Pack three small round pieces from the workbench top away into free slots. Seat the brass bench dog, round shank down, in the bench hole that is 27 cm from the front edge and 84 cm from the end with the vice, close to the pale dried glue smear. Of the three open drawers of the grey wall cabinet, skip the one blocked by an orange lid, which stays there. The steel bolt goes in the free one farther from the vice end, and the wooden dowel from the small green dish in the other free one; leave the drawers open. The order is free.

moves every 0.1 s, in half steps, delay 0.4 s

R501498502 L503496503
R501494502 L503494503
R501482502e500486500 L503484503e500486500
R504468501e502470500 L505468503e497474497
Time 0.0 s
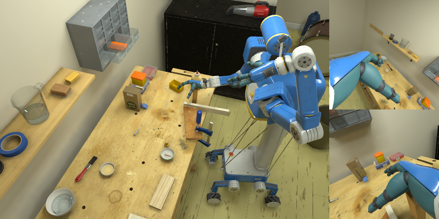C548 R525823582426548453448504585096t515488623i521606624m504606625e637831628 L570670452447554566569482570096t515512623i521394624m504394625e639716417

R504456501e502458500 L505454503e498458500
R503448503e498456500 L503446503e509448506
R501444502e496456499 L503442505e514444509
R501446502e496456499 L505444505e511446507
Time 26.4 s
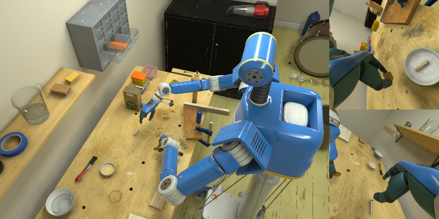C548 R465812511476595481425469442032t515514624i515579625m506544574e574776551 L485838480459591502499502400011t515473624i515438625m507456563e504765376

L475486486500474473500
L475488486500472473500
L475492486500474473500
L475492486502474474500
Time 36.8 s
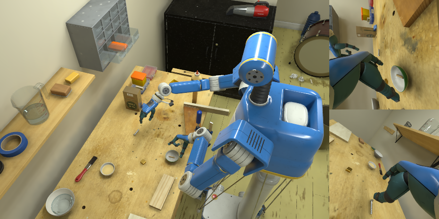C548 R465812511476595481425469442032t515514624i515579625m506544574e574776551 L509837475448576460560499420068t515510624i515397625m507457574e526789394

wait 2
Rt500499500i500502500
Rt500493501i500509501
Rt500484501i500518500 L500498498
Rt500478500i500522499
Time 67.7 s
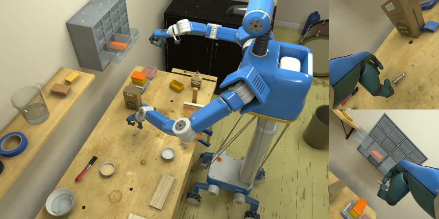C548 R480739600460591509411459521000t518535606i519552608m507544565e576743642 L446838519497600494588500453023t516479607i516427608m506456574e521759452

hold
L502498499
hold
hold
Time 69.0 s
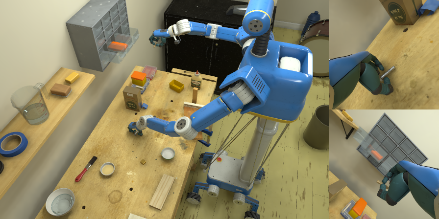C548 R479739600460591509411459521000t518535606i519552608m507544565e576743642 L445856518498600495589500454015t517474607i517433608m506456574e523767461

Li501505500
Li500505500
L502496500i500505500
Li500505500
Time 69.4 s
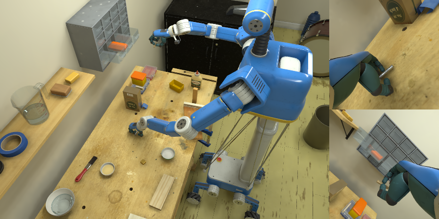C548 R480739600460591509411459521000t518535606i519552608m507544565e576743642 L445857518497600495589500454014t517477607i518439608m506456574e524768461

Lt500499499i500501499
Lt501496499i501502498m500500499
Lt501494498i501504497m500500497
Lt501494499i501505498
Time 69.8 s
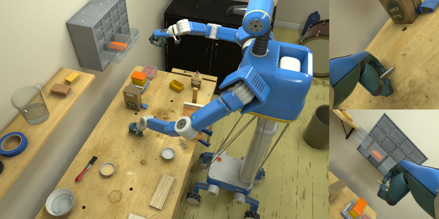C548 R479739600460591509411459521000t518535606i519552608m507544565e576743642 L445857518497600495589500454012t517477607i519444608m506456574e524768461

Lt501497501i500502501m500500501
Lt500499501i499498502m500500503
Li500499500m500500502
Lt500497499i501503498m500500498
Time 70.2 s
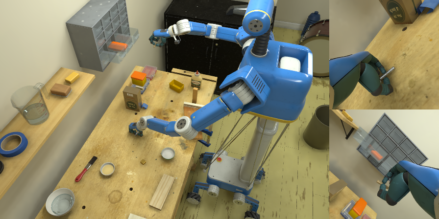C548 R479739600460591509411459521000t518535606i519552608m507544565e576743642 L445857518497600495589500454007t517474606i519447607m506456573e524768461

Lt500496498m500500497
Lm500500497
Lt500495499i500505498m500500497
Li500506498m500500497
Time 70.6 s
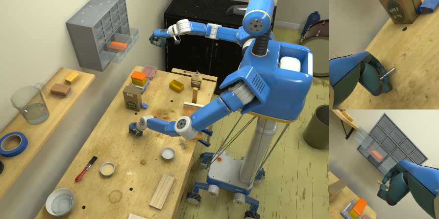C548 R480739600460591509411459521000t518535606i519552608m507544565e576743642 L445856518497600495589500454004t518471606i519448608m506456574e524768461

Lm500500497
L502496499i501506497m500500497
L502484499
L502466500m500500497
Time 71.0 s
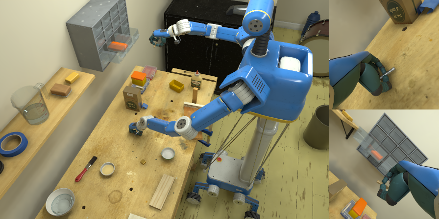C548 R479739600460591509411459521000t518535606i519552608m507544565e576743642 L445857518497600495589500454001t518468606i520449607m506456570e524768461

L502438500500498502500
L504416501501498502500e489466458
L507400506503500507500m500499498e491460453
L513392515506500510500
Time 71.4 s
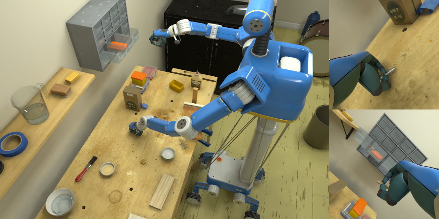C548 R480739600460591509411459521000t518535606i519552608m507544565e576743642 L445855518497600495589500454000t517467607i519448608m506456567e523767460

L517390523506500510500
L520392529506500510500
L521394534506500510500
L520394536506500510500
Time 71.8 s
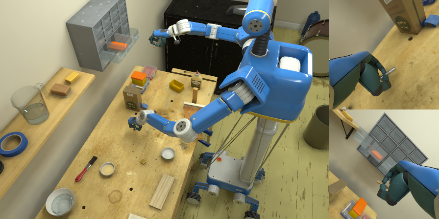C548 R479739600460591509411459521000t518535606i519552608m507544565e576743642 L445840518495600496589503455000t518466607i519448609m506456564e522761452

L522392536506500510500e487468493
L522394536506500510500e484466496
L522392538506500510500
L522394536506500510500t500499498i501507495
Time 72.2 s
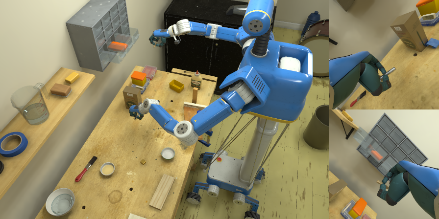C548 R479739600460591509411459521000t518535606i519552608m507544565e576743642 L449818524487599500589511455000t518466607i519448609m506455563e522756444

L522394536506500510500
L522394536506500510500
L522394536506500510500e479464518
L524392538506500510500
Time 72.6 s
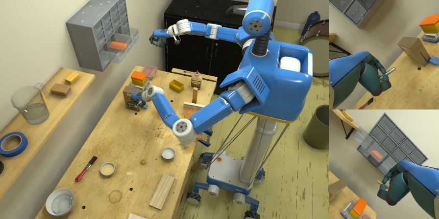C548 R480739600460591509411459521000t518535606i519552608m507544565e576743642 L452797532480598504588520456000t518466607i519448609m506455563e520749443

L522394536506500510500
L523400534506500510500
L521404534506500510500
L519412531504500509500
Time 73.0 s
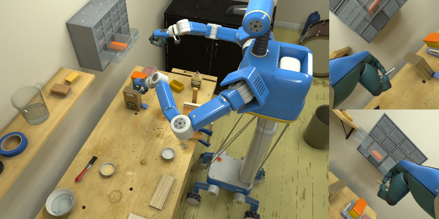C548 R479739600460591509411459521000t518535606i519552608m507544565e576743642 L456778538474596508586526457000t518467606i519448608m506455563e516743445

L516424526504502507500
L514436520503502505500
L511448515503500505500e490476516
L510462511
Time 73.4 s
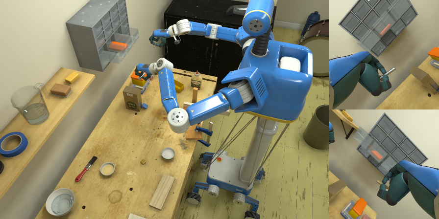C548 R480739600460591509411459521000t518535606i519552608m507544565e576743642 L460755547467594513584535459000t518467606i519448608m506455563e512737450

L507478506501500502500
hold
hold
hold
